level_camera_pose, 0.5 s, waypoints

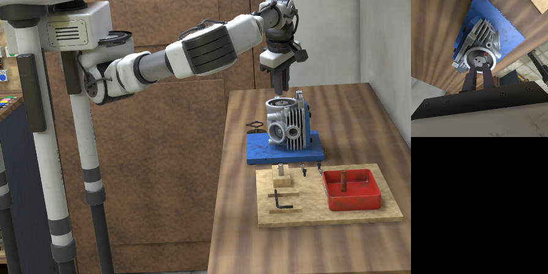R 162 478 1741, 2 96 29, -71 22 -67, 15. Base. Camera 657, -3 32 95, 100 8 0
R540620685502596529429522433015 B500500500

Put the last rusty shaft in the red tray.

R540623683504583555401510493015
